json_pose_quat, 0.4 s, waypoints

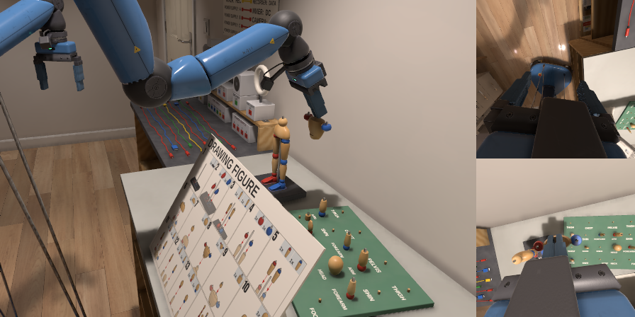R 334 -703 1064, 18 -47 -87, -93 -36 0, 4. L 512 13 1061, 0 0 -100, 0 -100 0, 94. Base. Camera -553 -503 1325, 91 0 -41, 1 -100 3
{"right": {"position": [0.334, -0.703, 1.064], "rotation": [0.148, 0.796, -0.548, 0.213], "gripper": 0.004}, "left": {"position": [0.512, 0.013, 1.061], "rotation": [0.000, -1.000, 0.000, 0.000], "gripper": 0.094}, "base": [0.000, 0.000, 0.000]}

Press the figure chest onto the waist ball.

{"right": {"position": [0.398, -0.653, 1.110], "rotation": [0.139, 0.814, -0.520, 0.219], "gripper": 0.000}}
